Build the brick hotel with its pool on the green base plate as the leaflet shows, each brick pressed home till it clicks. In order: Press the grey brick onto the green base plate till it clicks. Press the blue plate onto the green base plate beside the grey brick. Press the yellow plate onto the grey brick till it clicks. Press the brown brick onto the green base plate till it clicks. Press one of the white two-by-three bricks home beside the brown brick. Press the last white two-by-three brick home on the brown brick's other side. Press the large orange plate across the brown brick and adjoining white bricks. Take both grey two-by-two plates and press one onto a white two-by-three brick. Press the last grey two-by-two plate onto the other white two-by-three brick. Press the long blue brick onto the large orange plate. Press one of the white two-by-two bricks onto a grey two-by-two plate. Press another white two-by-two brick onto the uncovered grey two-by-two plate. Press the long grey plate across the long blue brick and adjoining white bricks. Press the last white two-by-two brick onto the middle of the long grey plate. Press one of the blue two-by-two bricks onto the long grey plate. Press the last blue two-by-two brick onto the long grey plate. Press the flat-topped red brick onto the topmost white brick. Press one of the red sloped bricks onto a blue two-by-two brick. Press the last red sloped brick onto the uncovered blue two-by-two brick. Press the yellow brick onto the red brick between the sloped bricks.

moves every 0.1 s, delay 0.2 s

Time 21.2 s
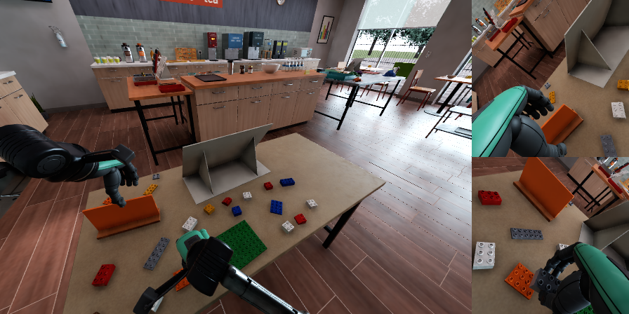C536 R474622297500600500443500582025t515527624i524567625m505567625r490543556l478542550e559607247 L430580322500600500515500401055t515488624i521418626m504418625r488418622l472415609e391581238 E492526

B527475500
B522480500
B517485500
B510491501
hold
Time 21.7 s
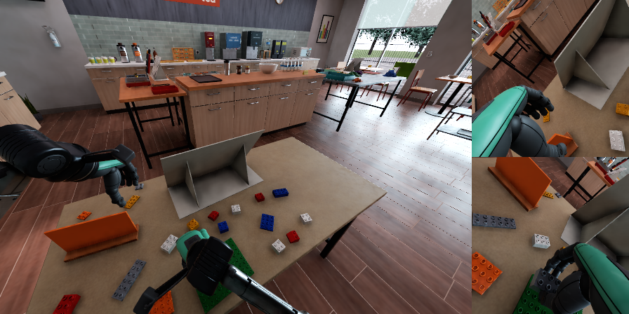C536 R474622297500600500443500582025t515527624i524567625m505567625r490543556l478542550e560608249 L430580322500600500515500401055t515488624i521418626m504418625r488418622l472415609e392581240 E492526

hold
hold
hold
hold
E504504
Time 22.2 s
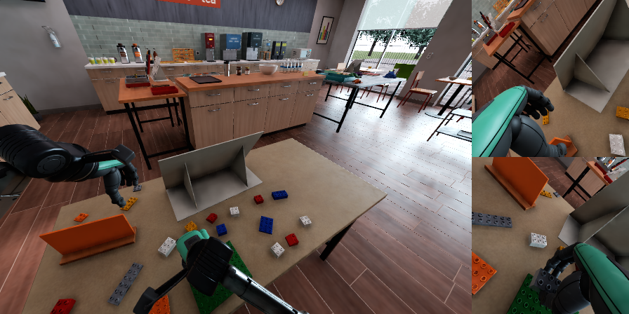C536 R474622298500600500443500582025t515527624i524567625m505567625r490543556l478542550e561608250 L430580322500600500515500401055t515488624i521418626m504418625r488418622l472415609e393581241 E492526

E521519
E545540
E561554
E556550
hold
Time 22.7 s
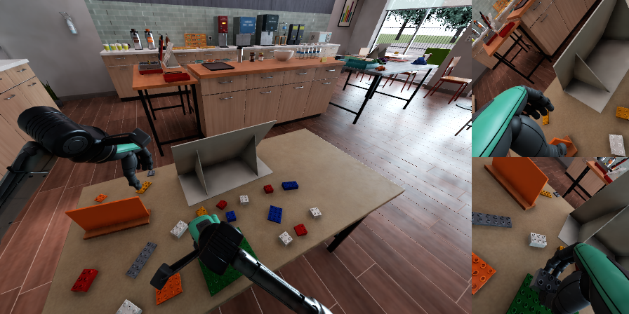C541 R481620301500600500452500587025t515527624i524567625m505567625r490543556l478542550e563606245 L440577330500600500505500400055t515488624i521418626m504418625r488418622l472415609e395579253 E498532

hold
hold
hold
hold
hold
hold
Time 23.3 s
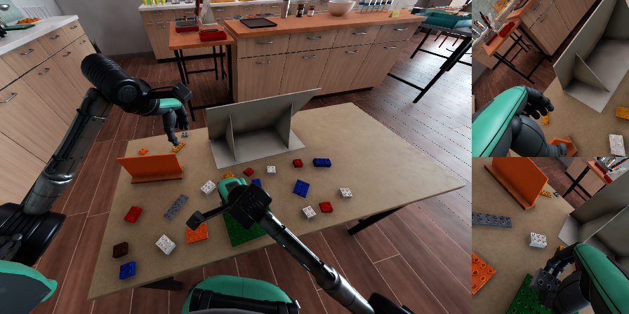C549 R493617305500600500466500594025t515527624i524567625m505567625r490543556l478542550e565602236 L457574339500600500489500401055t515488624i521418626m504418625r488418622l472415609e401576271 E507540

R502509499
R504517499500501500500
R504519499
R502514500
R501508500
hold
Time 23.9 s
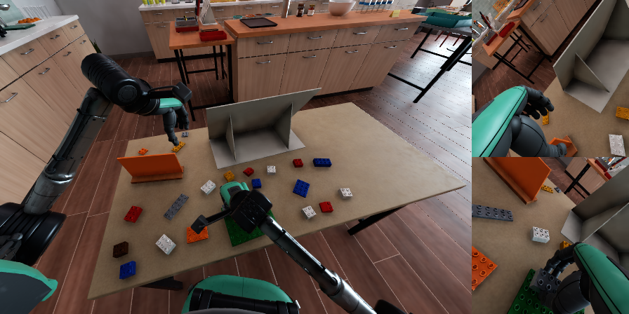C549 R494623304500600500467500594025t515527624i524567625m505567625r490543556l478542550e567603234 L457574339500600500489500401055t515488624i521418626m504418625r488418622l472415609e401576271 E507540

R500500499
hold
R502500500
R510499502500501500500
R518499504500502500500
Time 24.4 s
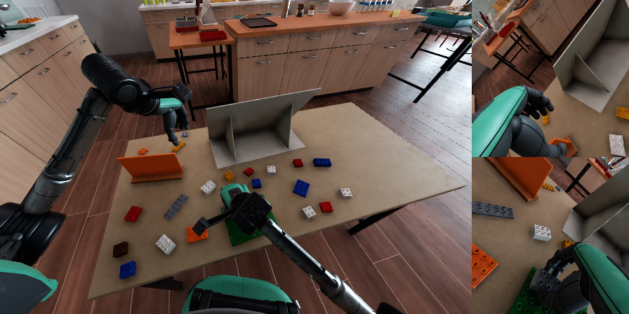C549 R495624304500600500467500594025t515527624i524567625m505567625r490543556l478542550e568603233 L457574339500600500489500401055t515488624i521418626m504418625r488418622l472415609e401576271 E507540

R517502504
R511506502
R505505501
hold
hold
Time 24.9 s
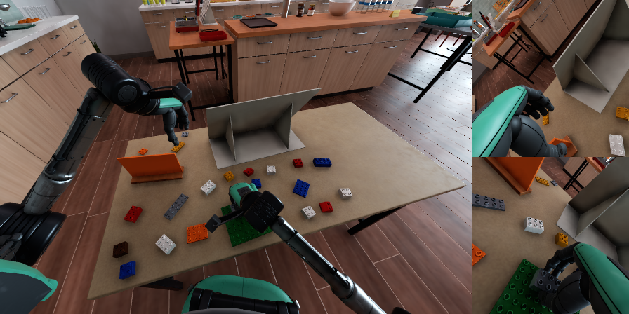C549 R501625306500600500469500595025t515527624i524567625m505567625r490543556l478542550e572602231 L457574339500600500489500401055t515488624i521418626m504418625r488418622l472415609e401576271 E507540

hold
R500503500500501499500
R500505500
R500505500t504535485i498481494m500482492
R500504500
hold
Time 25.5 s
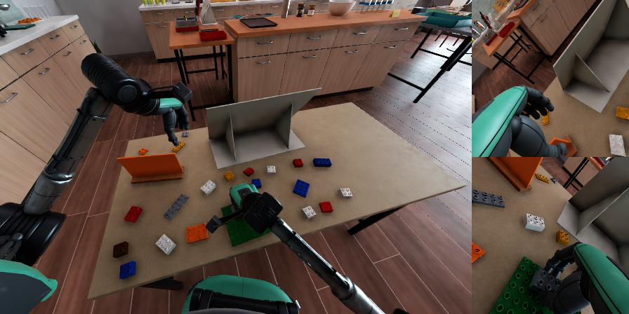C549 R501627306501600500469500595025t515527624i524567625m505567625r490543556l478542550e572602231 L457574339500600500489500401055t515488624i521418626m504418625r488418622l472415609e401576271 E507540

hold
R500505500
R500509499
R501512499499500499500
R501514499
R501512499
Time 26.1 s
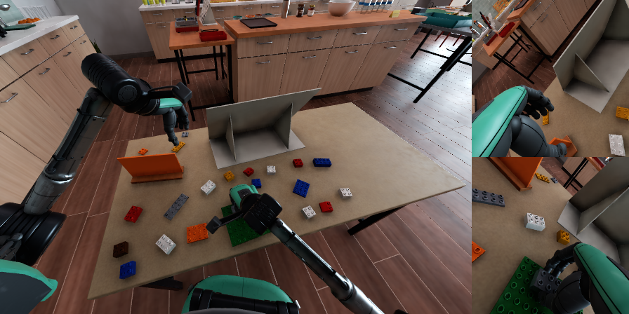C549 R501628306500600501469499595025t515526624i524566625m505567624r490543556l478542550e572602230 L457574340500600500489500401055t515488624i521418626m504418625r488418622l472415609e401576271 E507540

Rt505537484
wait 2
R501505499t502520494i499491497m500491497
R501499499t500500501i500499500m500499500
R501498499t500499500i500501500m500501500
Rt500499500i500501500m500501500
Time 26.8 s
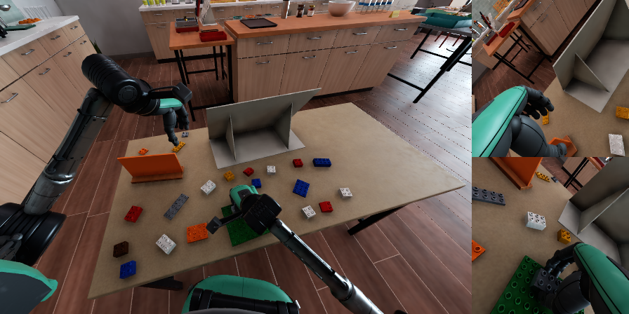C549 R501629306501600500469500595025t515526624i524566625m505567624r490543556l478542550e572602231 L457574340500600500489500401055t515488624i521418626m504418625r488418622l472415609e401576271 E507540

Rt500499499i500502500m500502500
Rt500498500i500502500m500502500
Rt500494500i500506500m500506500r500498504l500499503
Rt500496500i500505500r500499503
Rt500498500i500503500m501502500r500498507l501498506
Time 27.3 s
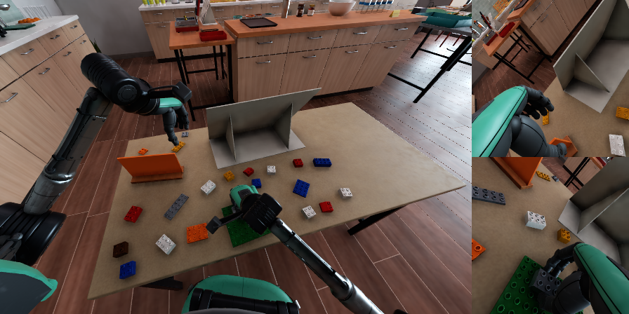C549 R502628306501600500469501595032t515523624i524569625m506570625r490543556l478542550e572602230 L457574339500600500489500401055t515488624i521418626m504418625r488418622l472415609e401576271 E507540

R500498500m501500500r500499504l500499503
R500491500r500500504
R500484500r500500502l501499503
R500479500r500500502
R500477500r500500502
